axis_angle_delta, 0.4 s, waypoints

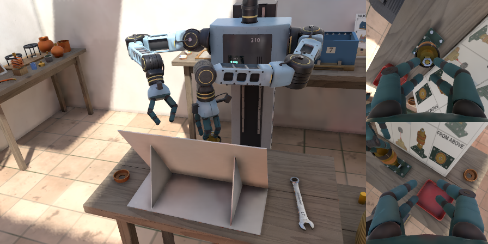R 449 -248 958, 47 33 -82, 58 -82 0, 36, tips 19 -26 131, 19 26 131, -19 26 131, -19 -26 131. L 490 -69 945, -1 0 -100, 76 65 0, 24, tips 19 20 131, 19 -20 131, -19 -15 129, -19 15 129. Base. Camera 1336 197 1503, -80 -34 -50, -34 94 -9

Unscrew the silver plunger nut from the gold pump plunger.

right position: 0.0 0.0 0.0; gripper: 3.6; index: 0.0 0.0 0.0; middle: 0.0 0.0 0.0; ring: 0.0 0.0 0.0
left position: -1.9 -0.3 0.1; rotation: 0.00 0.00 -1.00 63.4; gripper: 2.4; thumb: 0.0 0.0 0.0; index: 0.0 0.1 0.0; middle: 0.0 -0.4 0.1; ring: 0.0 0.5 0.1
base: 0.0 0.0 0.0
